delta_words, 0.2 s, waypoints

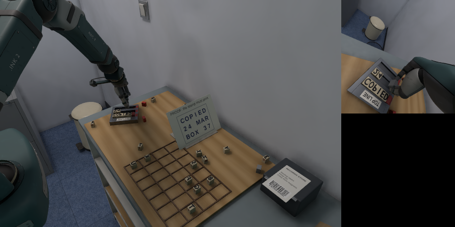R -232 577 906, 17 97 -17, -1 18 98, 9, tips 15 29 124, 15 62 125, 7 44 72. Base. Camera 655, -4 58 81, 100 6 0

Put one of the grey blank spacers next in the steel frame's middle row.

R left 22 down 3 near 1 ccw 2 close 2t499502499i500499500m500500500 B500500500
